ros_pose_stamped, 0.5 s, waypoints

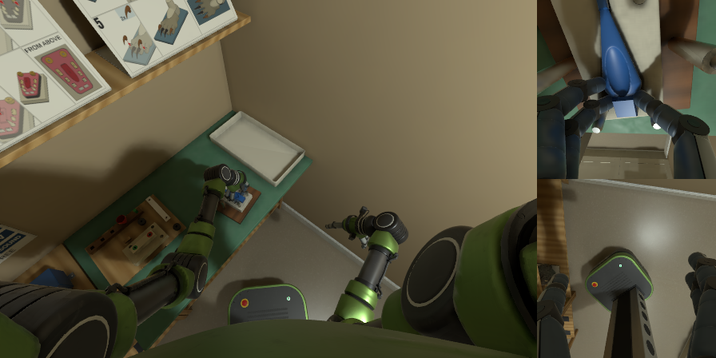R 326 -332 107, 6 -4 -100, -54 -84 0, 126, tips 0 -75 146, 12 74 147, -12 74 147. L 554 84 66, -7 3 -100, 61 -79 -6, 24, tips 0 16 145, 12 -30 146, -12 -20 149. Base. Camera 100 -7 970, 50 -5 -86, -9 -100 0
right_pose: {position: {x: 0.3257, y: -0.3319, z: 0.1070}, orientation: {x: 0.959, y: -0.280, z: 0.032, w: 0.010}}
right_gripper: {position: 0.1261}
right_thumb: {thumb_x: 0.0000, thumb_y: -0.0749, thumb_z: 0.1456}
right_index: {index_x: 0.0115, index_y: 0.0736, index_z: 0.1467}
right_middle: {middle_x: -0.0115, middle_y: 0.0736, middle_z: 0.1467}
left_pose: {position: {x: 0.5543, y: 0.0842, z: 0.0658}, orientation: {x: -0.945, y: -0.324, z: 0.028, w: 0.023}}
left_gripper: {position: 0.0240}
left_thumb: {thumb_x: 0.0000, thumb_y: 0.0159, thumb_z: 0.1446}
left_index: {index_x: 0.0115, index_y: -0.0304, index_z: 0.1464}
left_middle: {middle_x: -0.0115, middle_y: -0.0200, middle_z: 0.1491}
base: {forward: 0.0000, left: 0.0000, turn_left: 0.000}

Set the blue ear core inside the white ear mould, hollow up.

right_pose: {position: {x: 0.3255, y: -0.3318, z: 0.1071}, orientation: {x: 0.959, y: -0.280, z: 0.032, w: 0.011}}
left_pose: {position: {x: 0.5546, y: 0.0847, z: 0.0657}, orientation: {x: -0.945, y: -0.324, z: 0.027, w: 0.023}}
left_gripper: {position: 0.0311}
left_thumb: {thumb_x: 0.0000, thumb_y: 0.0202, thumb_z: 0.1446}
left_index: {index_x: 0.0115, index_y: -0.0344, index_z: 0.1464}
left_middle: {middle_x: -0.0115, middle_y: -0.0241, middle_z: 0.1493}
base: {forward: 0.0001, left: -0.0001, turn_left: 0.000}
